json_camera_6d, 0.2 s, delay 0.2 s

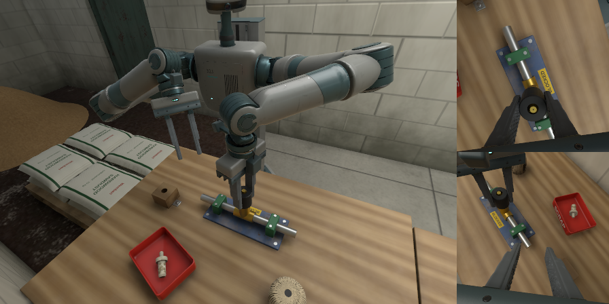R -114 2 656, 24 96 14, -94 26 -22, 45. L 42 125 613, 7 78 62, 67 -50 54, 42. Base. Camera 584, -7 -78 -62
{"right": {"position": [-0.114, 0.002, 0.656], "rotation": [0.245, 0.081, -0.966, -0.941, 0.261, -0.216], "gripper": 0.045}, "left": {"position": [0.042, 0.125, 0.613], "rotation": [-0.735, -0.381, 0.560, 0.674, -0.500, 0.544], "gripper": 0.042}, "base": [0.000, 0.000, 0.000]}

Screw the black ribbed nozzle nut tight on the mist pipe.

{"right": {"position": [-0.114, 0.003, 0.656], "rotation": [0.245, 0.081, -0.966, -0.941, 0.262, -0.216], "gripper": 0.045}, "left": {"position": [0.043, 0.126, 0.612], "rotation": [0.205, -0.625, 0.753, 0.976, 0.073, -0.206], "gripper": 0.033}, "base": [0.000, 0.000, 0.000]}
